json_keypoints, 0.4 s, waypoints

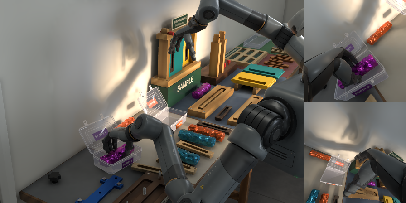R 623 -66 334, 0 0 -100, 100 0 0, 96, tips 17 -13 122, 29 106 124, 6 107 125, -18 107 121. L 588 294 43, 24 3 -97, -96 -10 -25, 38, tips 17 -20 123, 26 -74 124, 6 -74 124, -15 -73 121. Base. Camera -440 1113 826, 66 -63 -41, -69 -73 2
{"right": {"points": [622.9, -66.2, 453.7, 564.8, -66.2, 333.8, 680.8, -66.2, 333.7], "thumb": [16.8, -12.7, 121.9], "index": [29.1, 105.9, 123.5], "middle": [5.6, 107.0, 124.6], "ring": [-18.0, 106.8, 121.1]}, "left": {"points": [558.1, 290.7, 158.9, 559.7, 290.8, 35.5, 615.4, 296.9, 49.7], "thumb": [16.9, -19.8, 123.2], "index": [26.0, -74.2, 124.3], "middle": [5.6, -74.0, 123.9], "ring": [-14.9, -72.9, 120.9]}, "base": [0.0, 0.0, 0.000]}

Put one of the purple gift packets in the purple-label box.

{"right": {"points": [622.6, -66.3, 454.0, 564.6, -66.3, 334.0, 680.6, -66.2, 334.0]}, "left": {"points": [558.5, 289.6, 159.3, 558.9, 290.8, 35.7, 616.7, 297.0, 50.5], "thumb": [17.0, -18.9, 123.3], "index": [26.0, -75.2, 124.3], "middle": [5.6, -76.0, 123.9], "ring": [-14.9, -75.0, 121.0]}}
